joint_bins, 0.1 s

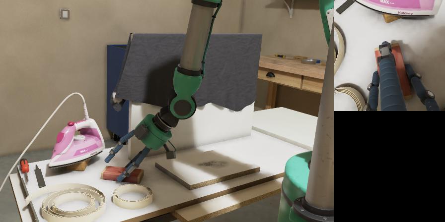R joints -15 20 36 112 -43 -30 -18, 631 266 68, 42 47 -77, 90 -29 31, 71. Torso joints 148. Camera -378 778 566, 80 -54 -26, -55 -83 5

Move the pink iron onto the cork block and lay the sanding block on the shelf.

129 125 124 131 122 130 133 122 128
